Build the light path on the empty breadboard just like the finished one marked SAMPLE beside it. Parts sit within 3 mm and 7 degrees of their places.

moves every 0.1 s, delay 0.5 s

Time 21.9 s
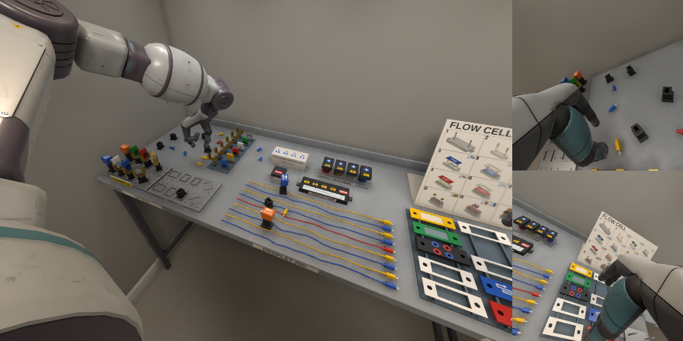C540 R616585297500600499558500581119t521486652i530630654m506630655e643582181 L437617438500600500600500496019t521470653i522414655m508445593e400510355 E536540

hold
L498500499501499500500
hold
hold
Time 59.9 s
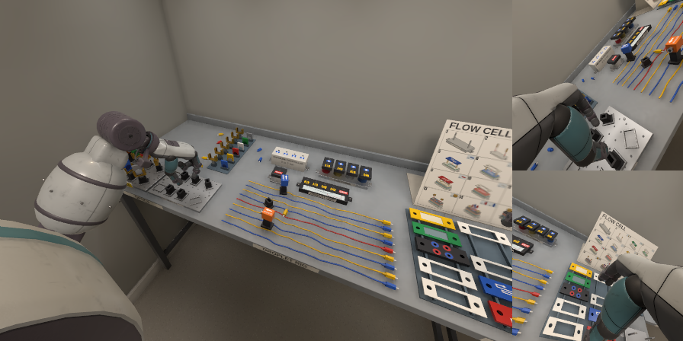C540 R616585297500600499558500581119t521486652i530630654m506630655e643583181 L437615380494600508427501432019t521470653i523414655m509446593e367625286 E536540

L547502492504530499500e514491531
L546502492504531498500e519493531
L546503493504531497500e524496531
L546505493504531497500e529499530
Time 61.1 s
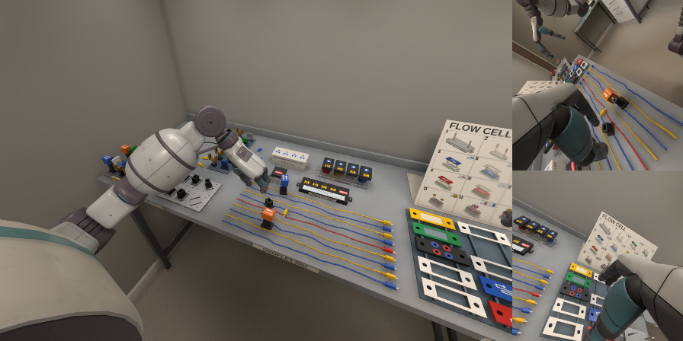C540 R616585297500600499558500581119t521486652i530630654m506630655e643583181 L498617370519595524421501561019t521470653i523414655m509446593e387615323 E536540

hold
hold
L498505500500501500500
L496510500
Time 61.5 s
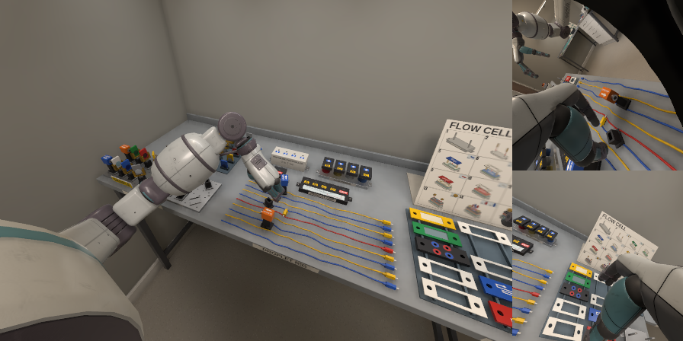C540 R616585297500600499558500581119t521486652i530630654m506630655e643583181 L509624368527594520437502577019t521470653i523414655m509446593e396618327 E536540

L496515500500501500500
L497517500t501498500i500501500
L499514500t500495500i500504500
L500509500
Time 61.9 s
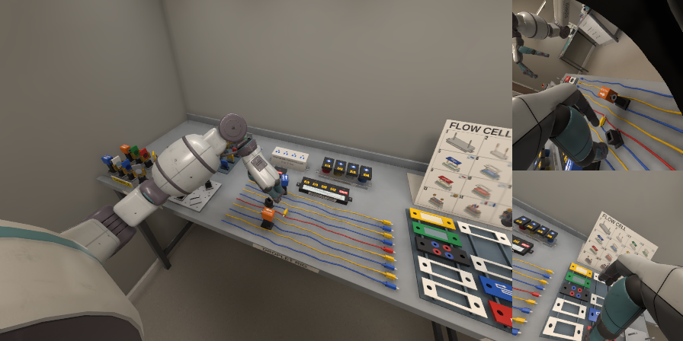C540 R616585297500600499558500581119t521486652i530630654m506630655e643583181 L509624368527594520437502578019t521470653i523414655m509446593e396618326 E536540

L501504500t500496500i500504500
Lt500497500i500504500
Lt500497500i500504500
Lt500497500i501504500
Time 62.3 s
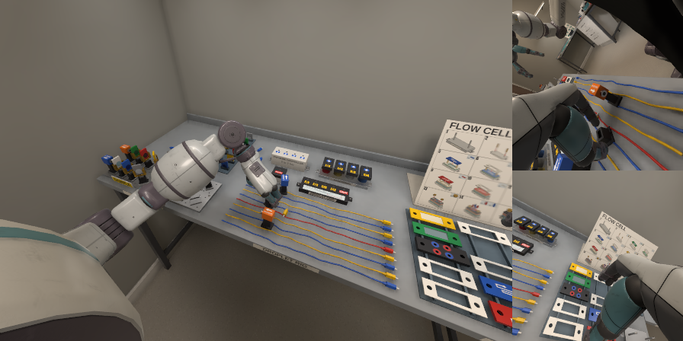C540 R616585297500600499558500581119t521486652i530630654m506630655e643583181 L507631368528594519438502578018t521469653i523414655m509446593e395619324 E536540

Lt500496500i501504500
Lt500499500i500501500
Lt500496499i500504499m500500499
Lt501493498i501508498m500501496
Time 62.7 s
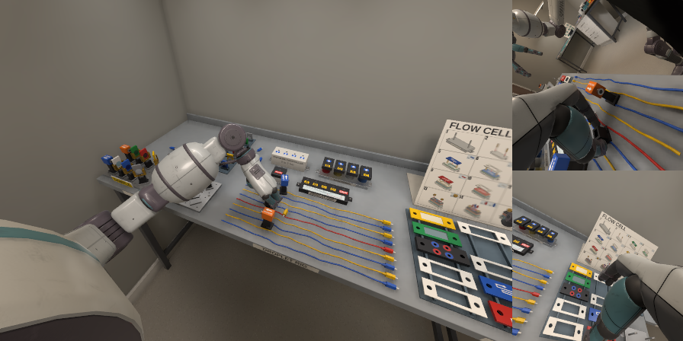C540 R616585297500600499558500581119t521486652i530630654m506630655e643583181 L507632368528594520438502578011t521464653i523419655m509446593e395620323 E536540

Lt500492498
Lt501491498i502510498m500500496
Lm500500496
Lm500500496
L500499500m500500496
L499493500
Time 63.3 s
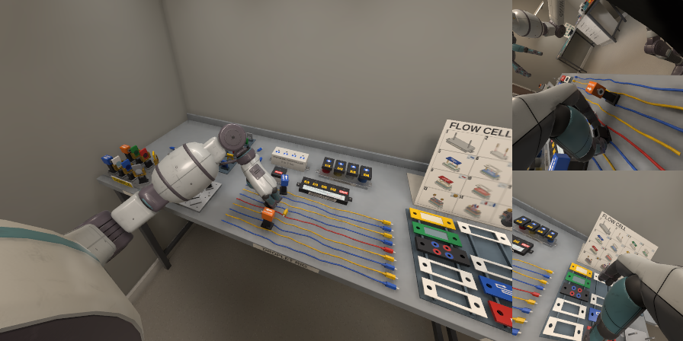C540 R616585297500600499558500581119t521486652i530630654m506630655e643583181 L507632368528594520438502578007t522462653i523422655m509446590e395620323 E536540

L498484500500499500500i501509497m500500496
L492471500500495500500
L483461500500490501500e487488503
L470461501499482502500i501508498m500499498
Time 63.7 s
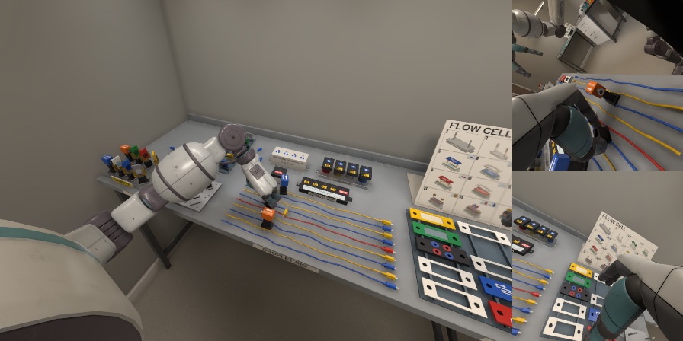C540 R616585297500600499558500581119t521486652i530630654m506630655e643583181 L507632368528594520438502578007t522462653i524422655m509446585e395620323 E536540

L459468502498476502500
L452478503497472501500e457489473
L449486503497470501500m500499499e460496465
L448494503497469502500e465503460
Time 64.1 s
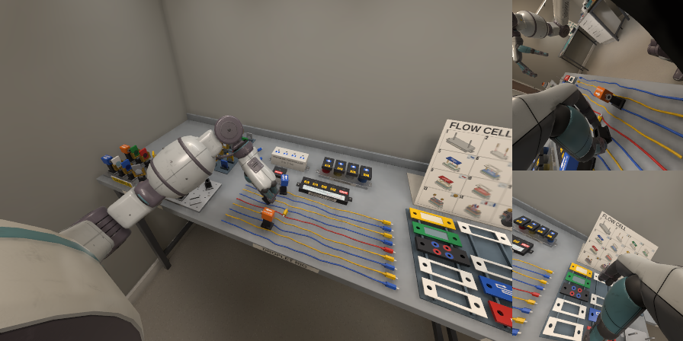C540 R616585297500600499558500581119t521486652i530630654m506630655e643583181 L505623368526594521434502575007t522462653i524422655m509446581e393618325 E536540

L449498503497469502500e472508458
L450502503497469501500e480513457
L449505504497469501500e485516456
L449511504497469501500e491519455
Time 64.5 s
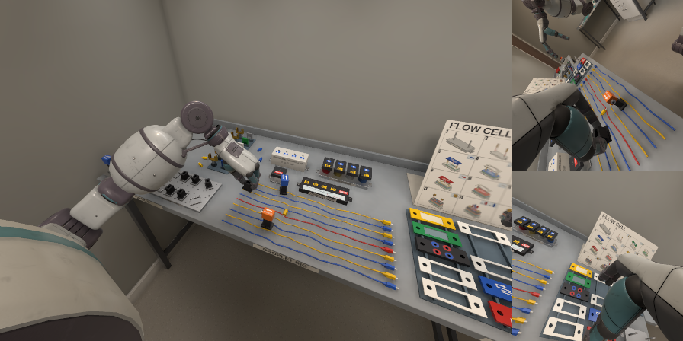C540 R616585297500600500558500581119t521486652i530630654m506630655e643583181 L487611370516595526412502547007t522462653i524422655m509445580e379612319 E536540

L450517504497470501500e495520454
L458527503497474501500
L468534502498480501500
L483531502499489501500
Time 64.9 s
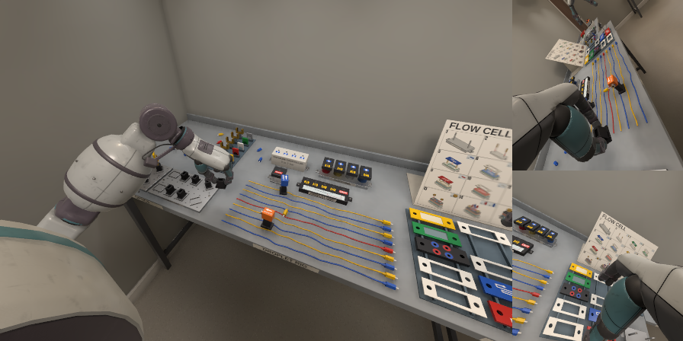C540 R616585297500600500558500581119t521486652i530630654m506630655e643583181 L465610371503597526400502503008t522462653i524422655m509445579e367615302 E536540

L494523501500496501500
L499512500
L500505500
hold
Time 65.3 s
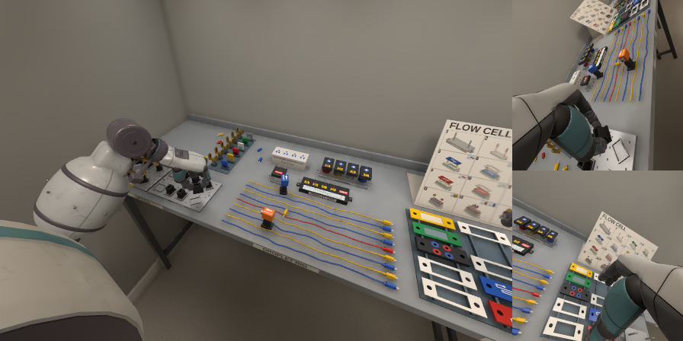C540 R616585297500600500558500581119t521486652i530630654m506630655e643583181 L446619372494598520407502464008t522462653i524422655m509445579e365623283 E536540

hold
L500502500499499499500
L500504500499499498500
L500505501
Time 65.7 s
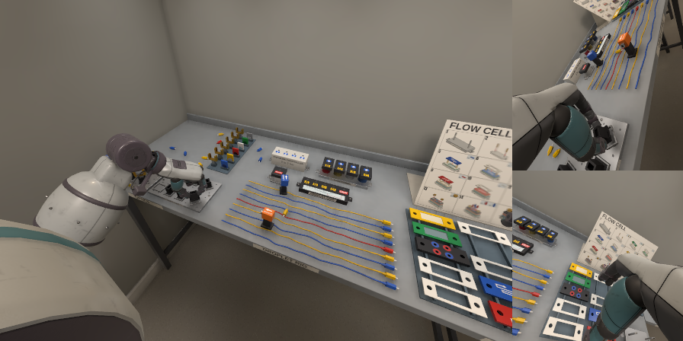C540 R616585297500600499558500581119t521486652i530630654m506630655e643583181 L442627372492598520409501458008t522462653i524422655m509445579e365627274 E536540

L500504501
L500504500501500501500
L501505499504500502500
L501506498508500503500
L502507497510500504500e505510480
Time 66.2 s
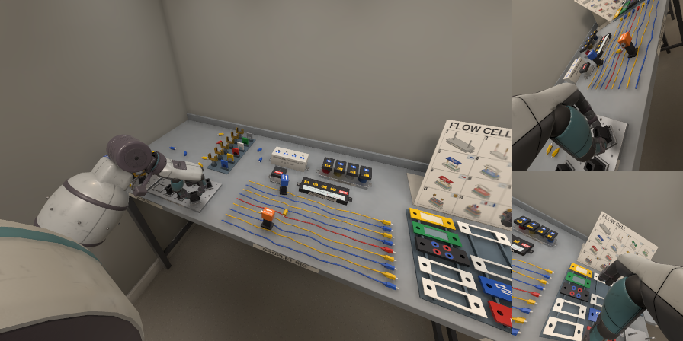C540 R616585297500600499558500581119t521486652i530630654m506630655e643583181 L442627373493598519410502457008t522462653i524422655m509445579e366628273 E536540

L502505498508500503500e504507485
L501502499e502503493
hold
hold
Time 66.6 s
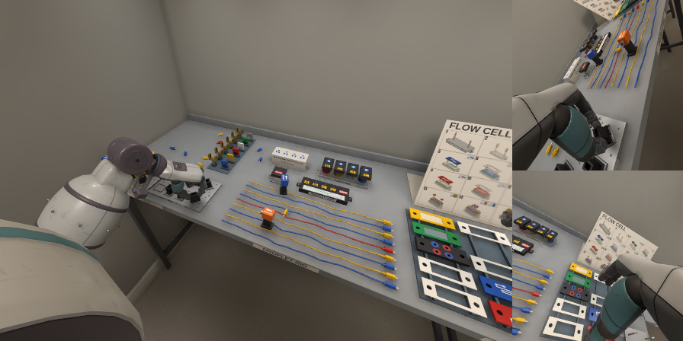C540 R616585297500600500558500581119t521486652i530630654m506630655e643583181 L442629373492597521410502457008t522462653i524422655m509445579e366628272 E536540

Lt501495499i500504499
Lt500499500i500500501
Lt500501500i500499500
hold
